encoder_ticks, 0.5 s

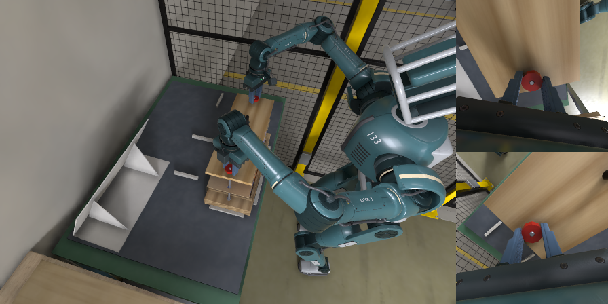R joints 122 39 -111 89 -66 90 80, 493 -207 272, 0 0 -100, 57 82 0, 30. L joints 109 26 -96 70 -74 98 -81, 547 152 273, 0 0 -100, -81 58 0, 32. Torso joints 368. Base. Camera 500 631 985, 7 -60 -79, -99 -13 1
3432,2487,781,3056,1302,3076,2960,30,3290,2342,951,2849,1201,3162,1125,32,368,0,0,2048

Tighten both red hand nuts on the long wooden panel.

3447,2485,765,3057,1311,3065,3148,0,3280,2343,968,2849,1188,3170,942,0,368,0,0,2048
